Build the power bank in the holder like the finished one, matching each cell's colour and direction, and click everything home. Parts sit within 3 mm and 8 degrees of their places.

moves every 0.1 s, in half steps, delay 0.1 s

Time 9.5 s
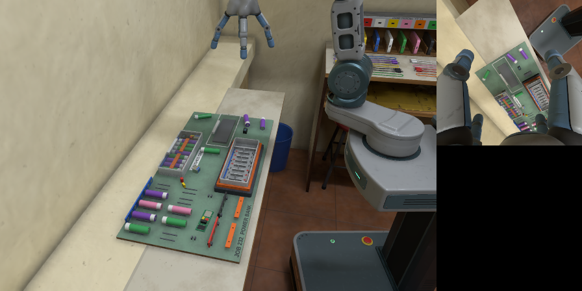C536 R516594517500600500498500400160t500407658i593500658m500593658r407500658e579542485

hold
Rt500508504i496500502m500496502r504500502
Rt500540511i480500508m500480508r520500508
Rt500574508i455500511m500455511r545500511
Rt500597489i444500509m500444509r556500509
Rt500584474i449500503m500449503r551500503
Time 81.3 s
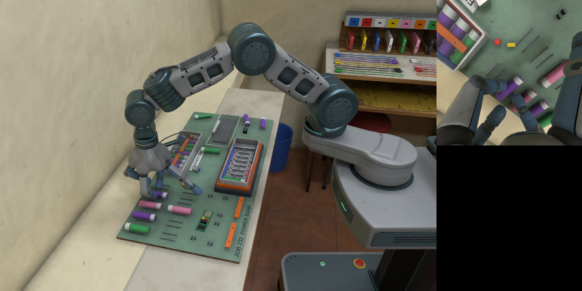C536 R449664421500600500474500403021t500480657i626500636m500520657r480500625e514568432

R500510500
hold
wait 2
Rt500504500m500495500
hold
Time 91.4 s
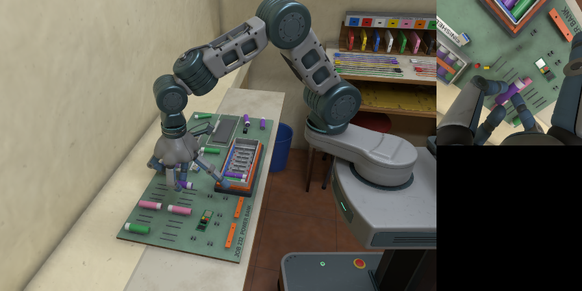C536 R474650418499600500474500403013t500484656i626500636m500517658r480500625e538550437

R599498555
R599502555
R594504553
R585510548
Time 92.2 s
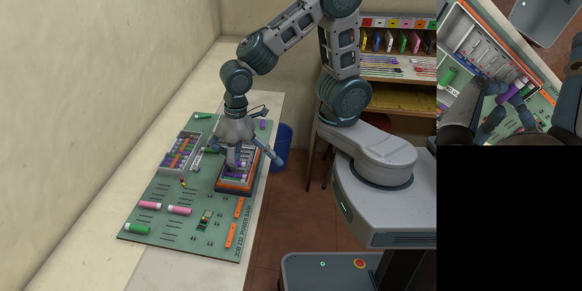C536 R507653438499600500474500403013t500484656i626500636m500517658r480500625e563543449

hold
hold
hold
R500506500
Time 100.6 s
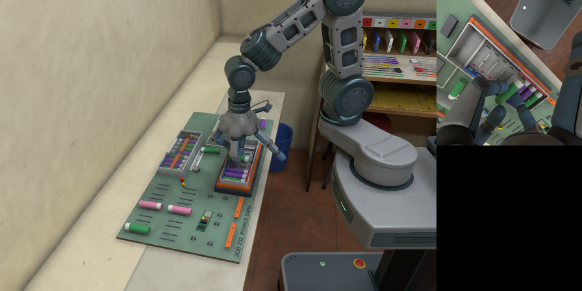C536 R509653443500600500473500404013t500484658i626500636m500516658r480500625e565542451

hold
hold
hold
R500500500
R500504500
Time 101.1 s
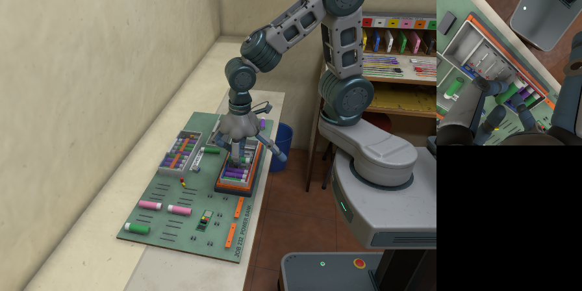C536 R509653443500600500474500404013t500484658i626500636m500516658r480500625e565543451

R501510502
R499512503500502500500
R501510502
R500506500
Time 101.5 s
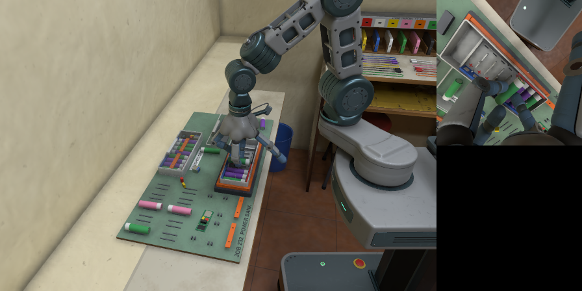C536 R509655443500600500473500404013t500484658i626500636m500516658r480500625e563543451

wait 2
R500500500
hold
Rt500492500m500504500
Rt500489499m500506500
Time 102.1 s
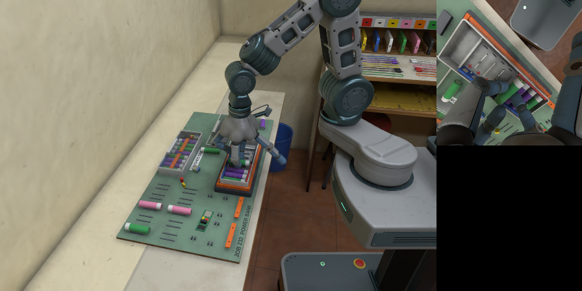C536 R509656443500600500473500404013t500484658i626500636m500516658r480500625e563543451

Rt500487499m500507500
Rt500497500m500503500
Rt500504501m500499500
Rt500507501
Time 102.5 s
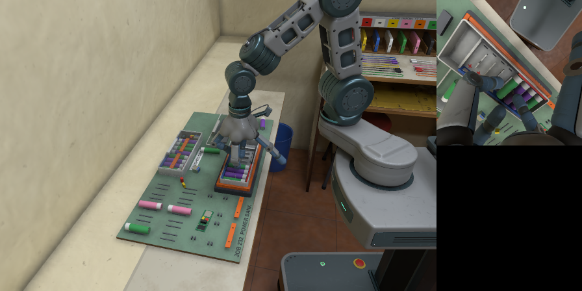C536 R509656443500600500473500404030t500473657i626500636m500522658r480500625e563543451

Rt500505500
hold
hold
hold
R505482511500508500500
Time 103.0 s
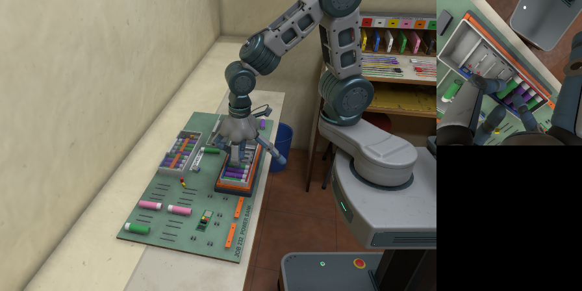C536 R509656443500600500473500404022t500479657i626500636m500520658r480500625e563543451

R511466528500518500500
R525470561500536500500
R536484591500554500500
R542494608500566500500
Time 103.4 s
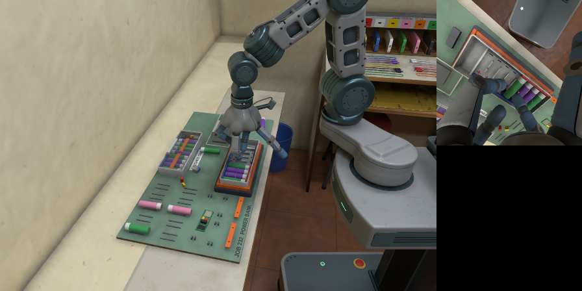C536 R513650452500600500454500411022t500479657i626500636m500520658r480500625e572542455

R544500612500570500500
R545506614502570499500
R545510614502570499500
R545512614500570500500e513508541
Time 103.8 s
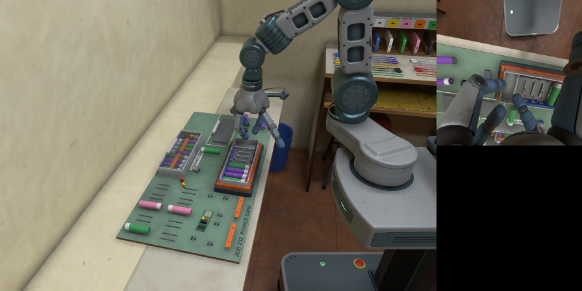C536 R522651477500600500416500445022t500479657i626500636m500520658r480500625e577542462

R544516612500568500500
R545520609500566500500
R538524599502560499500
R530528579502548499500
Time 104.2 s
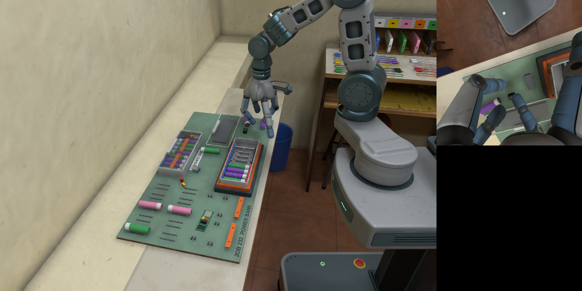C536 R531655501500600499400500493022t500479657i626500636m500520658r480500625e577544471

R521528554502532499500
R510518526502516499500
hold
hold
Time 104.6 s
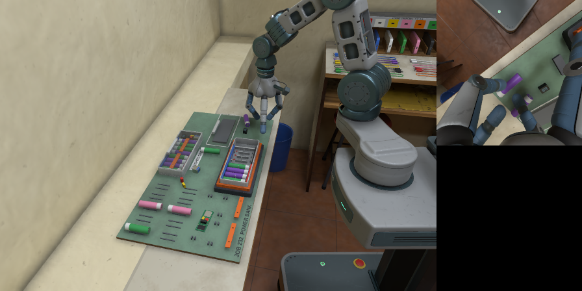C536 R535659511500600500401500514022t500479657i626500636m500520658r480500625e576546476

hold
R500500500
hold
R500508500
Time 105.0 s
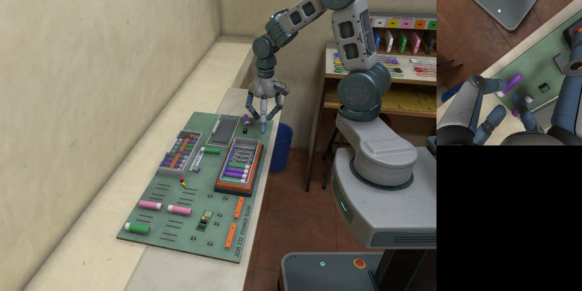C536 R535659511500600500401500513022t500479657i626500636m500520658r480500625e576546476

R499522498
R499530498
R500526500
R500516500
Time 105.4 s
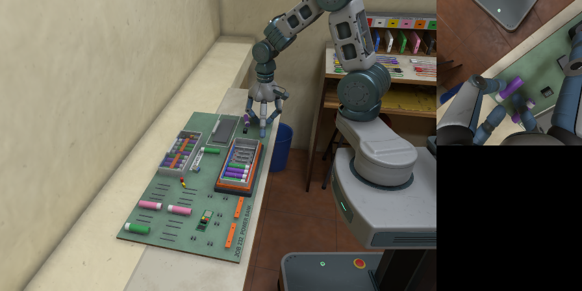C536 R535664510501600500401501513022t500479657i626500636m500520658r480500625e573547478

hold
hold
hold
Rt500505500m500496500
hold
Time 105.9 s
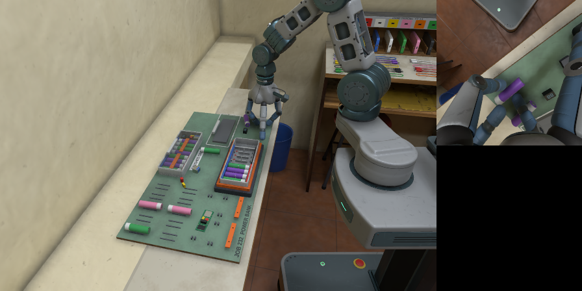C536 R535665510500600500401500513020t500480657i626500636m500519658r480500625e573548478

hold
Rm500497500
Rt500503499m500495499
Rm500494498
Rt500504499m500493497
